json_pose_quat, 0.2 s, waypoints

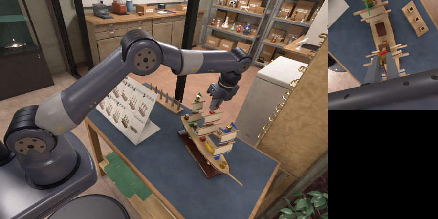R 654 -227 1069, 6 16 -99, 94 -35 0, 15. Base. Camera 59 -479 1506, 58 53 -62, 71 -70 8
{"arm": {"position": [0.654, -0.227, 1.069], "rotation": [0.048, -0.819, -0.567, -0.070], "gripper": 0.015}, "base": [0.000, 0.000, 0.000]}

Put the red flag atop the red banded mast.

{"arm": {"position": [0.657, -0.221, 1.066], "rotation": [0.039, -0.820, -0.568, -0.056], "gripper": 0.000}}
